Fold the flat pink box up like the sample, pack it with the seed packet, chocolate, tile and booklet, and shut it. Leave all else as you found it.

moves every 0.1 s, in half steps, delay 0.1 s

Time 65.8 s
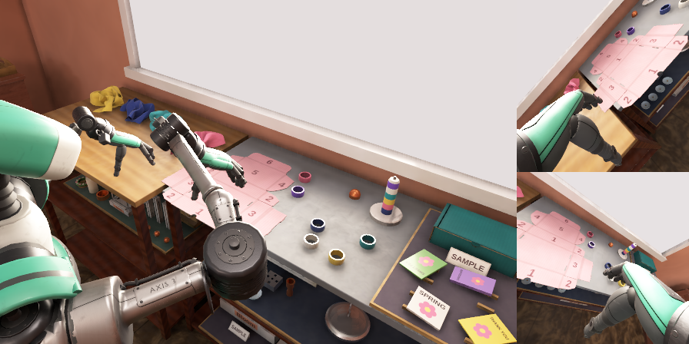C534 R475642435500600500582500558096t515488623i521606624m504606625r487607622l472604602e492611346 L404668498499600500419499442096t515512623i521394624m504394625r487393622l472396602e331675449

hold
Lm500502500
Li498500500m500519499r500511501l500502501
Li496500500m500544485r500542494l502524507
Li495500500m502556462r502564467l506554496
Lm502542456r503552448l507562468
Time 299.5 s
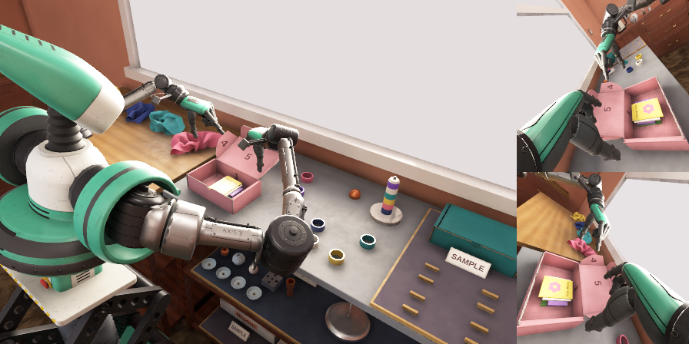C534 R501656499488595529465469588061t516495625i515599625m506544575r490540566l479539559e514638384 L461656534526596492408527528062t515506624i515401626m506456574r490460566l478461559e354645519

R583474589487514495500 L583478584500480507500t500498500i500501500m500500501r500499500l501500500
R583482589487514495500e485464607 L582484586502480508500t500501500
R577496583491512495500 L576498580503482506500m500500501r500500501
R570516575493510496500 L568520571501484505500
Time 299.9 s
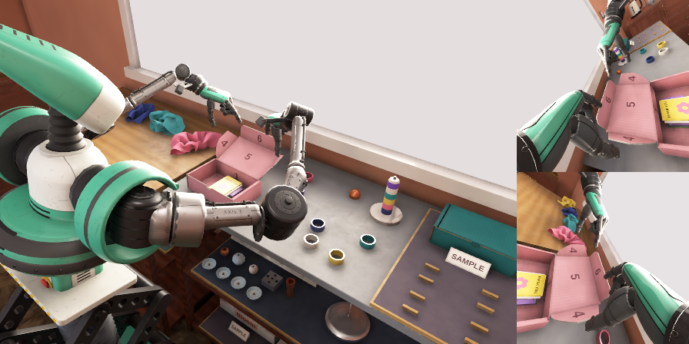C534 R518653517493597521472477593061t516495625i515599625m506544575r490540566l479539559e511632406 L477653552521598496404522516060t515504625i515402626m506456575r490459566l479460559e376636519

R547546550 L548548548
R524562527499504497500 L526564527
R509568508 L507568511503498499500
R502560501 L499560502503498499500
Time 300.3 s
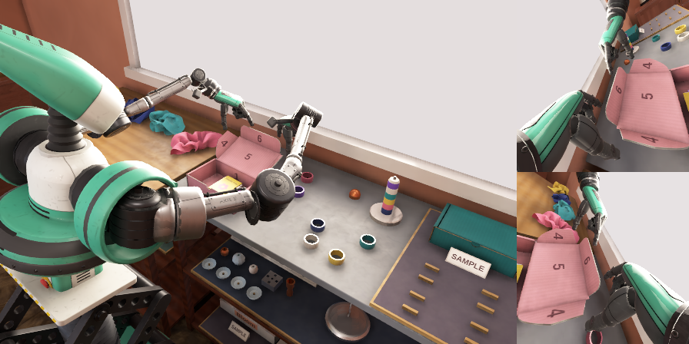C534 R525664524494598520475480595061t516495625i515599625m506544575r490540566l479539559e507634415 L484665559520598497403520512061t515505625i515402626m506456575r490460567l479461559e386635516

R498552496 L497552498
R496544495 L496544495e487518499
R496540495 L496540495
R494536494 L494536494
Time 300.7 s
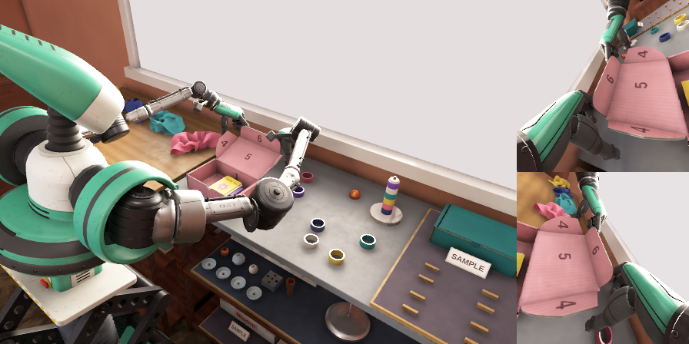C534 R524674523495598520475479595061t516495625i515599625m506544575r490540566l479539559e506639413 L483675558520598498403521512061t515505625i515402626m506456575r490460567l479461559e384640515

R496522495 L496524495
hold
hold
hold
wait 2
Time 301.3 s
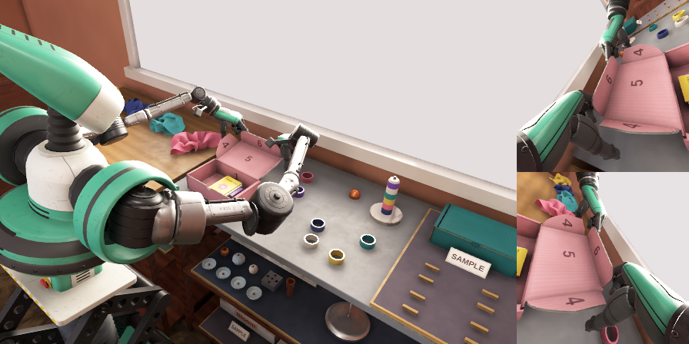C534 R524677522495598520475479595061t516495625i515598625m506544575r490540566l479539559e506640413 L483678558520598497403520512061t515505625i515402626m506456575r490460567l479461559e383642515

Ri500499500
hold
Li500501499
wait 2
Li500499500
R502498504 L502498504
R507496511i500501500 L508498509
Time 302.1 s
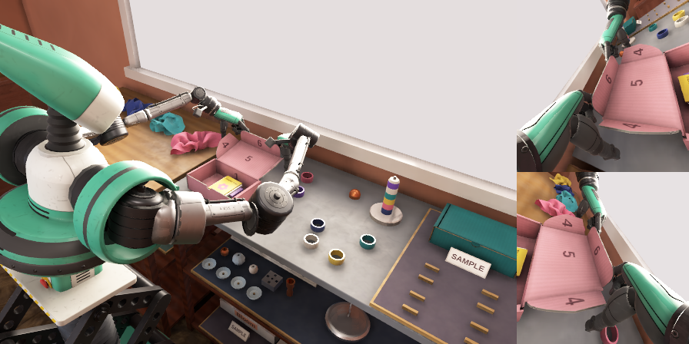C534 R524677523495598520475479595061t516495625i515598625m506544575r490540566l479539559e506640413 L483678558520598498403520512061t515505625i515402625m506456575r490460567l479461559e384641515

R512494516 L513496514
R513496517 L513496517
R513500514 L513500514
R508508509 L509506508
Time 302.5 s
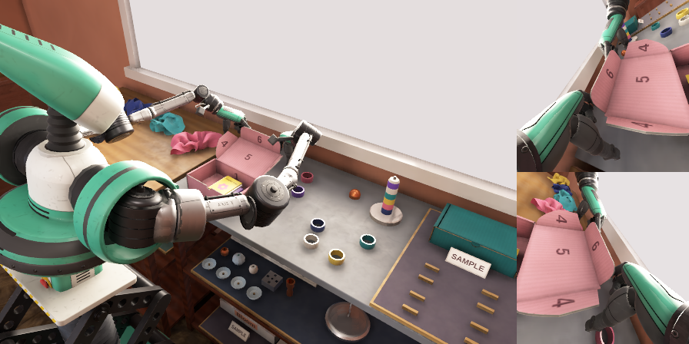C534 R527676526494598520475479595061t516495625i515599625m506544575r490540566l479539559e504638418 L485677561520598497403521512061t515505625i515402625m506456575r490460567l479461559e390637513

R504512505 L503512502
R499512502 L500512500
R498510499 L500512500
R498510499 L500510500
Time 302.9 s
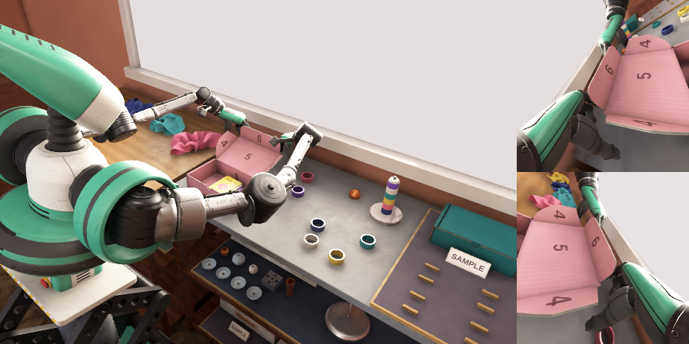C534 R527679526495598520475479595061t516495625i515599625m506544575r490540566l479539559e503639420 L486680561520598498403520512061t515505625i515402625m506456575r490460567l479461559e392637512

R501508498 L498506499
L498504499
hold
L500500500
